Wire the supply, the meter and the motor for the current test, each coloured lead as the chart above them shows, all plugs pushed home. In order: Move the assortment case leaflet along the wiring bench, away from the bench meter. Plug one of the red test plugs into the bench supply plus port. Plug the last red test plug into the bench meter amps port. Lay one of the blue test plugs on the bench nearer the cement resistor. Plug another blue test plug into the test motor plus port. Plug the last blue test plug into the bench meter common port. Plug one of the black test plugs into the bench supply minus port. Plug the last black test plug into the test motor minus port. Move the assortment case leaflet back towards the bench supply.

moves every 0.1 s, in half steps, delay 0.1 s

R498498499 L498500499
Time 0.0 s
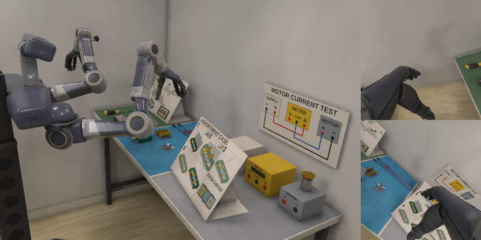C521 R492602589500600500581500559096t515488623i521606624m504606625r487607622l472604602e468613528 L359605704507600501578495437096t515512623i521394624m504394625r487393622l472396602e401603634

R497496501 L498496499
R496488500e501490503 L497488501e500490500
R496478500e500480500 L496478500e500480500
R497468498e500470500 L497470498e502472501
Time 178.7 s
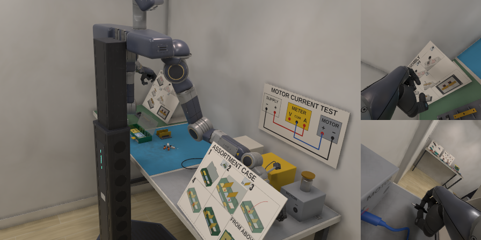C521 R603692501513598487543483411000t518536605i519555607m507545562r490543556l478542551e531638587 L455634753507594533421526444012t517472606i517434608m506457574r490459566l478461559e434646671

R550498527
R539496521500498500500
R527498515
R516498511
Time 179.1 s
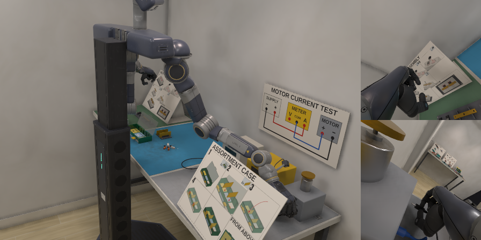C521 R612692506512598487545483412000t518536605i519555607m507545562r490543556l478542551e536636588 L455634754507594533421526444012t517472606i517434608m506457574r490459566l478461559e434646671

R512498508
hold
R500498500
hold
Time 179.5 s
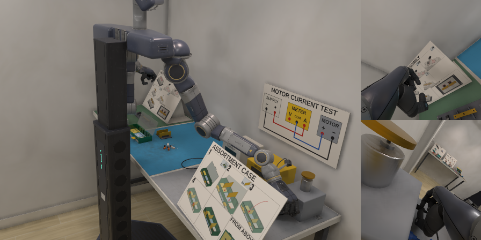C521 R614692507512598487545482412000t518536605i519555607m507545562r490543556l478542551e537635588 L455634753507594533421526444012t517472606i517434608m506457574r490459566l478461559e434646671

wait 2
R500500502
R503500504502498500500
R505498503
R504498501500500500500
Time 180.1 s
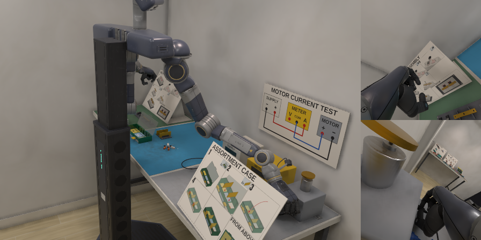C521 R615692508513598488545483413000t518536605i519555607m507545562r490543556l478542551e537635588 L455634753507594533421526444012t517472606i517434608m506457574r490459566l478461559e434646671

R505498503
R503498504
hold
hold
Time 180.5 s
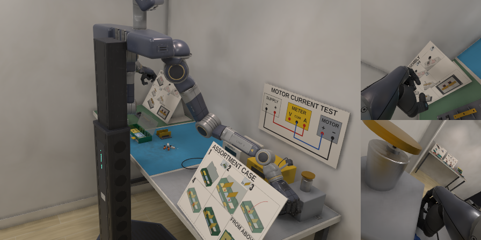C521 R616692508512598487545483412000t518536605i519555607m507545562r490543556l478542551e538635588 L455634753507594533421526444012t517472606i517434608m506457574r490459566l478461559e434646671

hold
R505498503
R509498506500502500500
R510498508
R512496510
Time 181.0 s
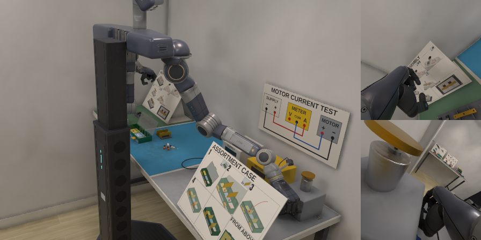C521 R616693509512598487544483412000t518536605i519555607m507545562r490543556l478542551e539634588 L455634753507594533421526444012t517472606i517434608m506457574r490459566l478461559e434646671

R510496508500502500500
R512498510
R514498510
R514496510500502500500
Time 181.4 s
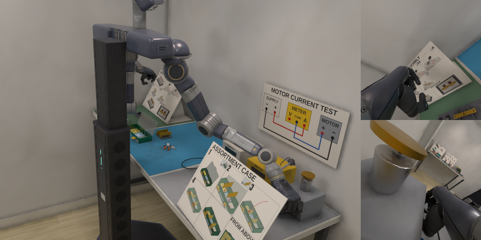C521 R617693509512598487543483411000t517536605i519556607m507545562r490543556l478542551e540633588 L455634753507594533421526444012t517472606i517434608m506457574r490459566l478461559e434646671

R516496511t504518492i505480483
R517496513
R515496515
R515496515
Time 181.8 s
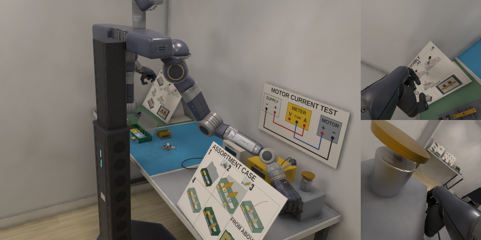C521 R618692510512599487541484410000t516536606i519556607m507545562r490543556l478542551e540633588 L455634753507594533421526444012t517472606i517434608m506457574r490459566l478461559e434646671

R513498514
R515498514
R517498513
R517496515
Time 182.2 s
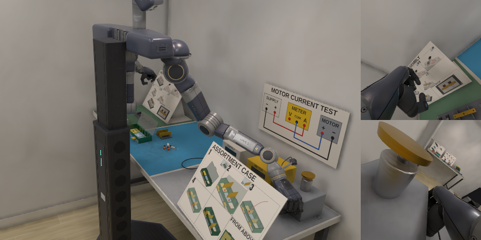C521 R618692510511599487541484410000t516536606i519556607m507545562r490543556l478542551e541633588 L455634753507594533421526444012t517472606i517434608m506457574r490459566l478461559e434646671

R517496515
R517498515498498498500t504520487i504481486
hold
hold
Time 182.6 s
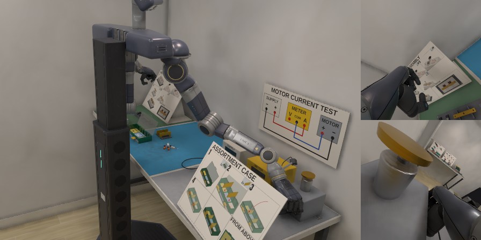C521 R619692510512598487541483410000t515537605i519556608m507545562r490543556l478542551e541633588 L455634753507594533421526444012t517472606i517434608m506457574r490459566l478461559e434646671

R510496510t504515491i503485490
R503496506t502505498i501494497
R501498504t500499500i499500500
R501498504t500497501i500501500
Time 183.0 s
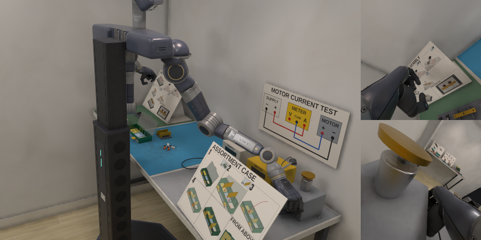C521 R619692510513598487542483411000t515536606i519557608m507545562r490543556l478542551e540633588 L455634753507594533421526444012t517472606i517434608m506457574r490459566l478461559e434646671

Rt500497500i500502499
R499498504t500496500i500503499
R496490503t501492500i499509499m500499505r500498503l501498502
R494478501t503490501i499509499m500498507r500497504l501498505
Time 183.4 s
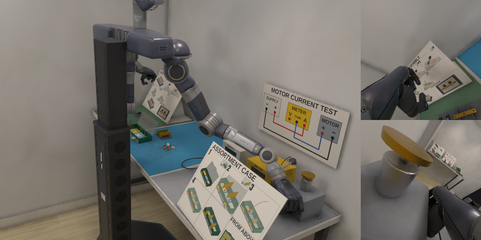C521 R619692511513598487542483411006t514532606i518561608m507545562r490543556l478542551e540633589 L455634753507594533421526444012t517472606i517434608m506457574r490459566l478461559e434646671

R491462498t503491501i499505500m500499508r500499505l500499504
R486450492t502499500i500500501m500500506r500499503l500499503
R479442488t501503500i500499501m500500505r500500502l500500502
R475442486t500504500i500499500r500500502
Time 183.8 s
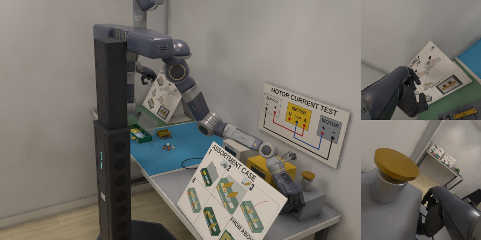C521 R617683510512598486542482411016t517524606i517567608m507543572r490541561l478539556e539634591 L455634754507594533421526444012t517472606i517434608m506457574r490459566l478461559e434646671

R477452486r500500502l500500502
R480464490r500500502
R489480494r500500502l500500502
R495494497r500500502
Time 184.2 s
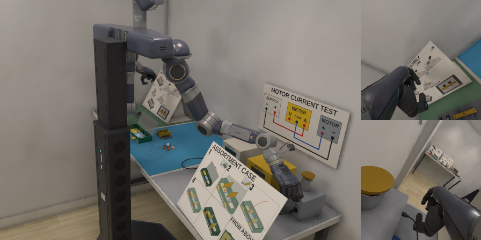C521 R612673507512598487542483411012t517527607i517567608m507543574r490541564l478539558e538634591 L455634753507594533421526444012t517472606i517434608m506457574r490459566l478461559e434646671

Rr500500502l501500501
hold
hold
Rt501497504i499504506m499500504r500499501
Rt501487513i499516515m499503520r500497512l501498505
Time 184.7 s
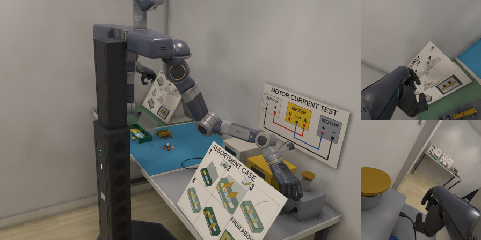C521 R612673507512598487542483411014t517527607i517568609m506543575r490540566l479539559e538634591 L455634753507594533421526444012t517472606i517434608m506457574r490459566l478461559e434646671

Rt500474517i500530516m498524542r498508537l501499524
Rt498468512i503532509m498555545r496545553l497523546
Rt499475504i505520501m499553528r496566540l490557539
Rt498487499i504508499m500538508r498549517l492560518
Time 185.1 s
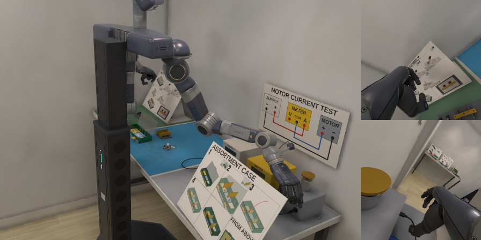C521 R612673507512598487542483411088t517493625i519603625m504590626r486578622l476561607e538634591 L455634753507594533421526444012t517472606i517434608m506457574r490459566l478461559e434646671

Rt499494499i502503500m500517500r501523500l497537499
Rr501511498l501515495
Rr501508499l500508496
R498492500t499505501i500496501m500495499r501495500l500496502
